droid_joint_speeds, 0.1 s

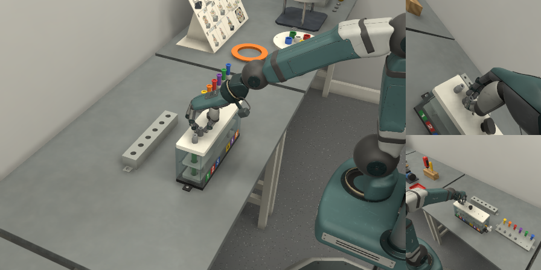R joints -14 -4 126 14 -5, 518 130 170, 14 -2 -99, 94 31 13, 11, tips 14 33 124, 24 57 125, 6 60 126. Torso joints 472. Base. Camera 24 1015 938, 38 -69 -62, -87 -49 2

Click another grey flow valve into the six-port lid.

[0.13, -0.10, -0.20, 0.30, -0.03, 0.73, 0.000, 0.017, 0.009, -0.011, -0.006, 0.009, 0.000, -0.004, 0.009, 0.001, 0.000, 0.000, 0.00]
